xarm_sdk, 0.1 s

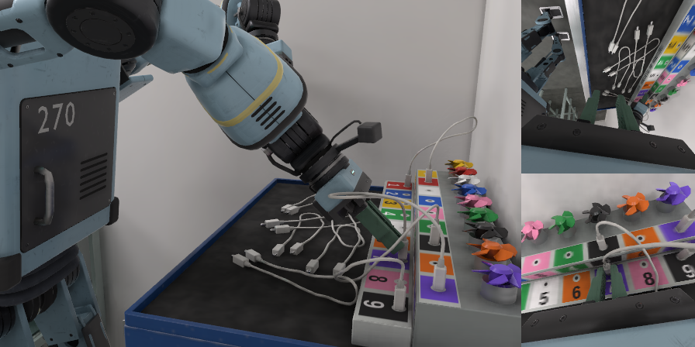R 605 -70 60, 72 -5 -70, -6 -100 0, 11. L 361 208 206, 18 -48 -86, 94 -17 29, 30. Base. Camera 575 -730 310, -22 94 -24, 97 23 0
right.set_servo_cartesian([605.1, -70.0, 60.1, 179.8, -45.9, -3.4])
right.set_gripper_position(85)
left.set_servo_cartesian([361.0, 207.8, 205.6, 161.6, 24.9, 71.8])
left.set_gripper_position(232)
base.move(0.0, 0.0, 0.0)

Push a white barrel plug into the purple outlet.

right.set_servo_cartesian([605.2, -70.0, 47.2, 179.7, -45.2, -3.3])
right.set_gripper_position(0)
left.set_servo_cartesian([361.9, 207.8, 205.3, 161.6, 24.9, 71.8])
base.move(0.0, 0.1, 0.0)
